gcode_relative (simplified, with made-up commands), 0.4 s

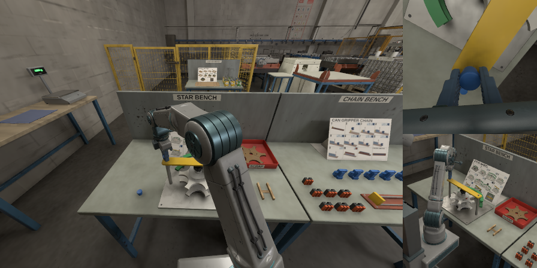R 524 292 211, 0 0 -100, -87 -49 0, 25. Base. Camera 12 145 688, 83 -6 -56, -7 -100 0

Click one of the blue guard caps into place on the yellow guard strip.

G91 G1 X-0.1 Y0.2 Z-10.1 A0.0 B0.0 C0.0 S14.3
